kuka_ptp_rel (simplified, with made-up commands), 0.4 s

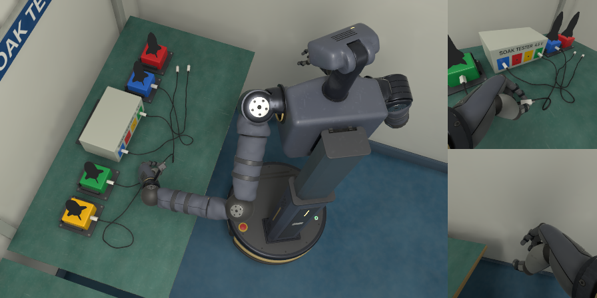R joints 7 30 -41 132 -5 -74 97, 451 -79 143, 32 56 -76, 87 -50 0, 23, tips 15 21 125, 15 73 125, 6 44 74, -10 40 66, -21 40 59. L joints -58 10 68 93 106 -63 -21, 62 560 63, 42 -50 -76, -67 -73 11, 0, tips 16 -37 124, 19 -58 126, 7 -44 67, -10 -40 60, -21 -40 54. Torso joints 762. Base. Camera -563 477 1635, 39 -10 -91, -14 -99 5

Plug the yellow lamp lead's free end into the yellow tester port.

R: PTP_REL {A1 -0.09, A2 0.07, A3 0.02, A4 0.03, A5 -0.02, A6 0.09, A7 0.04}
L: PTP_REL {A1 3.07, A2 -5.38, A3 -2.63, A4 16.23, A5 -25.50, A6 12.90, A7 40.55}
L: SET_thumb({thumb_x 2.7, thumb_y -9.4, thumb_z -4.9})
L: SET_index({index_x 1.9, index_y 7.6, index_z -4.9})
L: SET_middle({middle_x 0.0, middle_y -1.1, middle_z -2.7})
L: SET_ring({ring_x 0.1, ring_y -0.8, ring_z -1.7})
L: SET_little({little_x -0.6, little_y -1.7, little_z -2.2})
